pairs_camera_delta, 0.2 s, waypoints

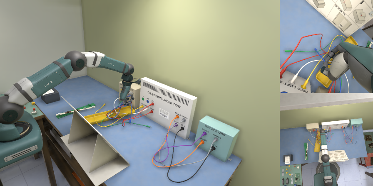R -63 68 1211, 39 66 64, -71 66 -24, 0, tips 18 38 106, 19 51 108, 7 45 63. Base. Camera 720, 5 -90 -43

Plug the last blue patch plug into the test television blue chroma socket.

position x=-2 y=+4 z=+3 thumb thumb_x=+0 thumb_y=+5 thumb_z=-3 index index_x=+1 index_y=-6 index_z=-4 middle middle_x=+0 middle_y=+0 middle_z=+1
